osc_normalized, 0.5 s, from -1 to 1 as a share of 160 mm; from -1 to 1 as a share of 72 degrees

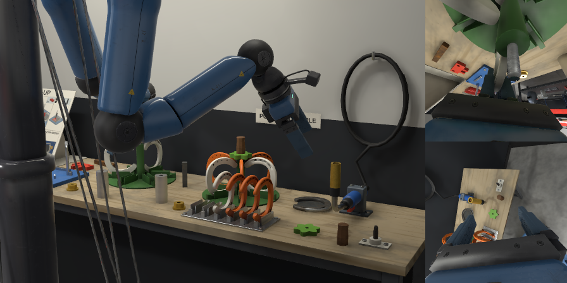R 419 -301 270, 55 -14 -83, -68 -66 -34, 94. L 411 541 100, -38 31 -87, -65 -76 1, 13. Base. Camera -567 -1189 544, 62 76 -21, 77 -63 -1

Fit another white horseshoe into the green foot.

[0.000, 0.000, 0.000, 0.000, 0.000, 0.000, -1.00, 0.002, -0.006, -0.052, 0.000, 0.000, 0.000, 0.99, 0.000, 0.000, 0.000]
